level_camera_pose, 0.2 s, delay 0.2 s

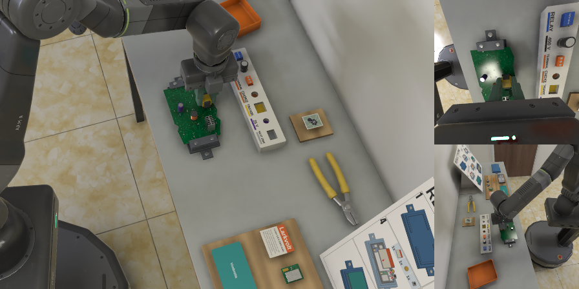R 4 1035 708, -6 100 -2, 95 6 31, 20. Camera 1091, 2 87 50, 100 -3 0
R501759427494600498595506531020

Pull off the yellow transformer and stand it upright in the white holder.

R509757427497600499595503531000
